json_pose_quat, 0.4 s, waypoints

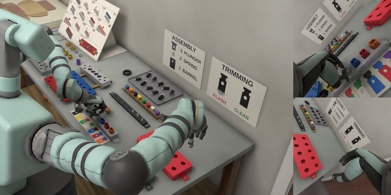R 452 -426 193, 0 0 -100, 99 17 0, 37, tips 13 14 105, 18 65 105, 3 64 106. L 426 35 37, 8 -1 -100, -98 18 -8, 3, tips 14 -27 90, 16 -49 92, 6 -37 55. Base. Camera -229 -843 934, 59 55 -60, 69 -72 3
{"right": {"position": [0.452, -0.426, 0.193], "rotation": [0.002, 0.644, 0.765, -0.002], "gripper": 0.037, "thumb": [0.013, 0.014, 0.105], "index": [0.018, 0.065, 0.105], "middle": [0.003, 0.064, 0.106]}, "left": {"position": [0.426, 0.035, 0.037], "rotation": [0.027, -0.641, 0.766, -0.032], "gripper": 0.003, "thumb": [0.014, -0.027, 0.090], "index": [0.016, -0.049, 0.092], "middle": [0.006, -0.037, 0.055]}, "base": [0.000, 0.000, 0.000]}

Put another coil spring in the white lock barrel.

{"right": {"gripper": 0.038, "index": [0.018, 0.065, 0.106]}, "left": {"position": [0.437, 0.031, 0.049], "rotation": [0.029, -0.644, 0.764, -0.030], "gripper": 0.007, "thumb": [0.014, -0.025, 0.090], "index": [0.015, -0.053, 0.091], "middle": [0.006, -0.037, 0.058]}}
